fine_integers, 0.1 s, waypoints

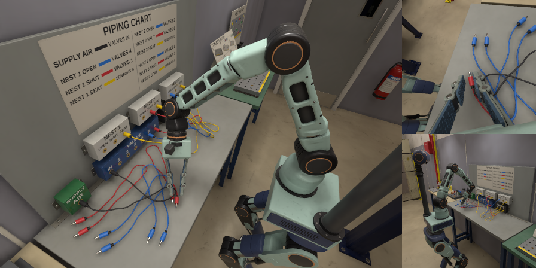R 405 230 71, -26 46 -85, 87 50 0, 22. Base. Camera 204 568 696, 27 -69 -67, -90 -43 8
40531,22998,7125,-13247,-22812,-3750,2156,0,0,0

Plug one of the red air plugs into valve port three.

40006,23651,6714,-13189,-22813,-3754,2157,-34,6,4
